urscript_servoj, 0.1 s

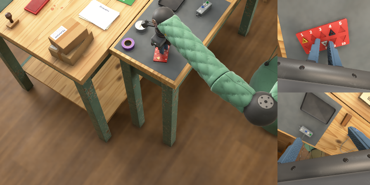R joints 99 56 -68 110 -74 115 -122, 669 -314 268, 0 0 -100, 0 -100 0, 110. L joints 93 26 -89 92 92 -92 15, 822 5 23, 0 0 -100, -77 -64 0, 19. Torso joints 503. Camera 1009 906 1361, -3 -47 -88, -98 18 -7
servoj([1.7360, 0.9819, -1.1913, 1.9205, -1.2933, 2.0131, -2.1221]) # right
rq_move(0) # right
servoj([1.6272, 0.4530, -1.5588, 1.5970, 1.6143, -1.6024, 0.2689]) # left
rq_move(211) # left
set_torso([0.503])

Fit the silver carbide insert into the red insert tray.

servoj([1.6248, 0.4533, -1.5594, 1.5975, 1.6118, -1.6001, 0.2691]) # left
